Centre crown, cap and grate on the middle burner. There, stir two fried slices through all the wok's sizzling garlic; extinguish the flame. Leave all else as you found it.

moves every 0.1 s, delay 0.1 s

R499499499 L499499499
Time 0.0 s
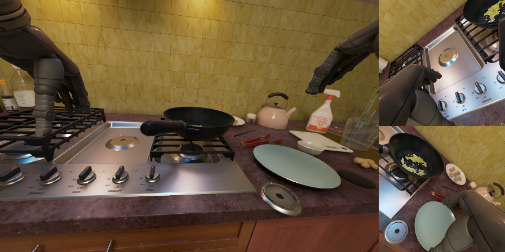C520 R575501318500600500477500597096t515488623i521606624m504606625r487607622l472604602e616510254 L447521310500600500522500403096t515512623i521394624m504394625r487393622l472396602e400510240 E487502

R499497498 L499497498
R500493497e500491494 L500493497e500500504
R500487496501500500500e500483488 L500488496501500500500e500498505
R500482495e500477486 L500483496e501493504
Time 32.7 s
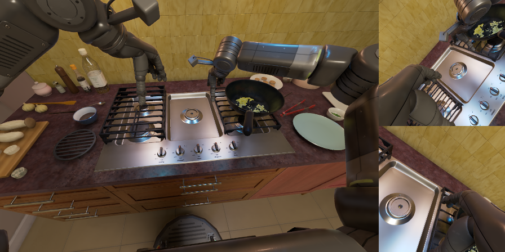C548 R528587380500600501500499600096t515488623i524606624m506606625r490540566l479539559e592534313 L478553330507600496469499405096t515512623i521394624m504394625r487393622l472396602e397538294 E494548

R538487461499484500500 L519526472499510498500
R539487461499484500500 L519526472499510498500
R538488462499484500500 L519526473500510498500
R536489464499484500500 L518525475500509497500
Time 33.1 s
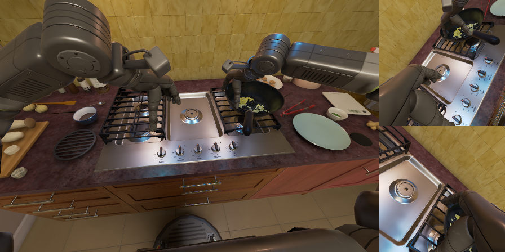C548 R545582363500600501477499597096t515488623i524606624m506606625r490540566l479539559e614535297 L486564318509599494455499411096t515512623i521394624m504394625r487393622l472396602e397545296 E494548

R533489467499485500500 L517523476499508498500
R525492473499489500500 L513518480499507499500
R518493481500492500500 L509512486500505499500
R509496489 L503506492
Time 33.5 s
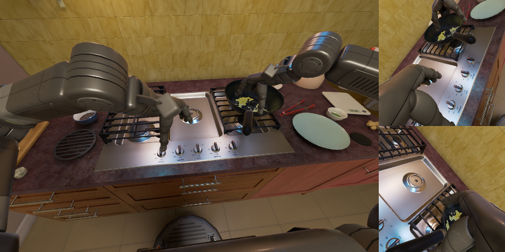C548 R557578351500600500459500591096t515488623i524606624m506606625r490540566l479539559e627540280 L493573310511599492445500416096t515512623i521394624m504394625r487393622l472396602e399551298 E494548

R502498496
L498500500
hold
hold
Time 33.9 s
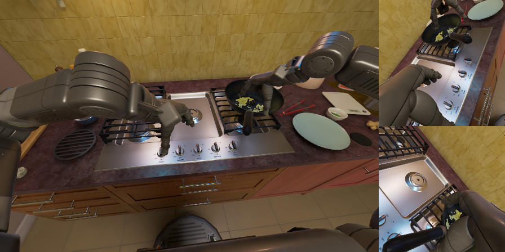C548 R559578349500600500457500590096t515488623i524606624m506606625r490540566l479539559e629542277 L494575308511599492444500417096t515512623i521394624m504394625r487393622l472396602e399552298 E494548

hold
L499498498
hold
hold
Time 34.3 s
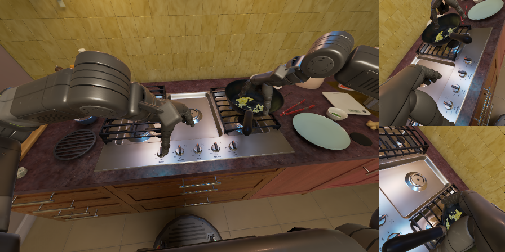C548 R559578349500600500457500590096t515488623i524606624m506606625r490540566l479539559e629542277 L494574308511599492444500417096t515512623i521394624m504394625r487393622l472396602e399552299 E494548

hold
Lt503498501i500498499
Lt530479502i501490496m500493499r500498499
Lt555449491i503474485m500482496r499488496l498497498
Lt555422471i505467477m500469489r497480491l494491493
Lt520412454i505473478m500463480r496468480l490485487
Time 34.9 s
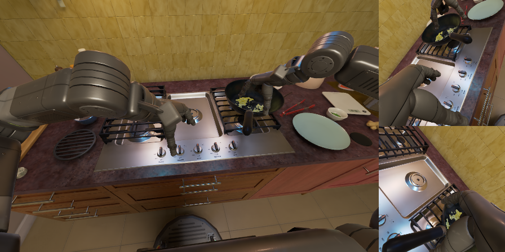C548 R559578349500600500457500590096t515488623i524606624m506606625r490540566l479539559e629542277 L494574308511599492444500417092t547492625i522384620m504386624r487389620l472395602e399552299 E494548

Lt489433461i503483483m500476485r496476483l490483483
Li501493492m500489491r498487488l494489488
Lt486488495i501497497m501496496r499499499l498497496
Lt493500504i501506506m500516512r500507506l499498498
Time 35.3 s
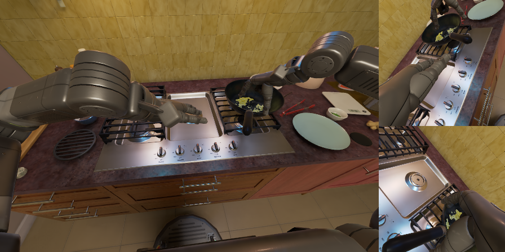C548 R559578349500600500457500590096t515488623i524606624m506606625r490540566l479539559e629542277 L494574308511599492444500417032t565402577i526359600m504351606r483358601l462380589e399552299 E494548

Lt491509512i502515513m501574518r503550521l501519512
Lt485516515i502525518m501606483r506594499l509561510
Lt477517513i502518512m501584445r507591453l516580480
Lt481513506i501511506m501536447r505550438l513557453
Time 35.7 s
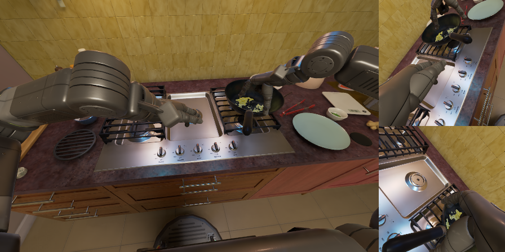C548 R559578349500600500457500590096t515488623i524606624m506606625r490540566l479539559e629542277 L494574308511599492444500417000t552408588i528374613m505425622r485413621l465406604e399552299 E494548

Lt490506502i500509504l509520457
Lt497503501m500500493l503501482
Lt499503501m500499494r500499497l501499495
Lt500502501i500501500l500500498 B500499500
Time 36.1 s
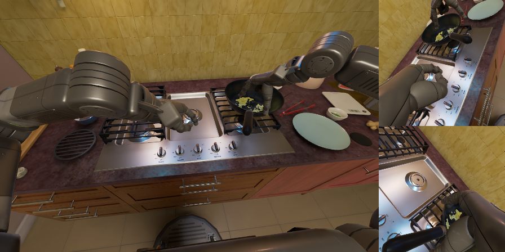C548 R559578349500600500457500590096t515488623i524606624m506606625r490540566l479539559e629542277 L494574308511599492444500417000t533420594i529389621m506461568r490463560l478464558e399552299 E494548

Lt500502500 B500496500
Ll500500498 B499491500
B498485500
Ll500499499 B498479500
